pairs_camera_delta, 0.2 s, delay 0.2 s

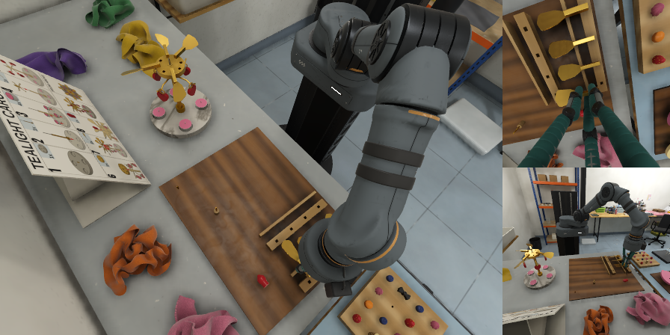R 122 220 604, -8 46 88, 91 40 -13, 14. Base. Camera 700, 8 -45 -89

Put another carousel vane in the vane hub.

position x=-46 y=-89 z=+6 rotation rx=-0.7 ry=+8.1 rz=+15.9 grip=-6 | base forward=+0 left=+0 turn_left=+0.0
